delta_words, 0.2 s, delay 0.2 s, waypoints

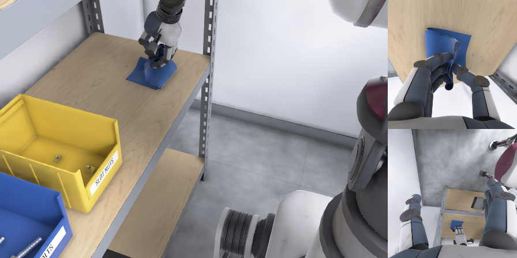R 391 341 808, 0 100 0, -14 0 -99, 126, tips 0 -75 145, 23 74 147, 0 74 147, -23 74 147. L -97 554 874, -29 93 23, -89 -35 28, 0, tips 0 6 143, 23 -8 147, 0 -12 148, -23 -8 146. Camera 1185, 1 69 73, 100 -2 0

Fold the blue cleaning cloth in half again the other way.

R right 0 L up 1 away 1 tipaway 0 open 1t500497499i500500500m500504499r500500500
